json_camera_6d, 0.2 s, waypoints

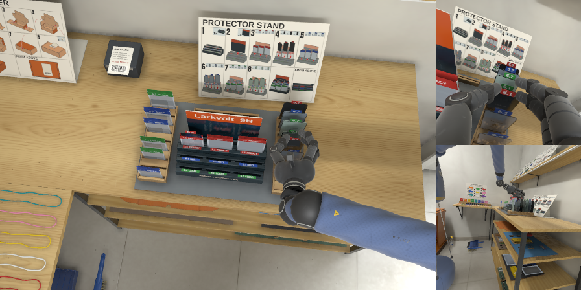R 232 -18 1238, 13 -71 69, 96 -7 -25, 27, tips 0 -25 176, 15 22 178, -15 26 178. Base. Camera 2200, 0 -36 -93
{"arm": {"position": [0.232, -0.018, 1.238], "rotation": [-0.225, -0.704, -0.673, 0.965, -0.066, -0.254], "gripper": 0.027, "thumb": [0.000, -0.025, 0.176], "index": [0.015, 0.022, 0.178], "middle": [-0.015, 0.026, 0.178]}, "base": [0.000, 0.000, 0.000]}

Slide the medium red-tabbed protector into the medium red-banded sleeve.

{"arm": {"position": [0.232, -0.031, 1.204], "rotation": [-0.225, -0.704, -0.674, 0.965, -0.065, -0.255], "gripper": 0.023, "thumb": [0.000, -0.024, 0.175], "index": [0.015, 0.023, 0.178], "middle": [-0.015, 0.023, 0.177]}, "base": [0.000, 0.000, 0.000]}
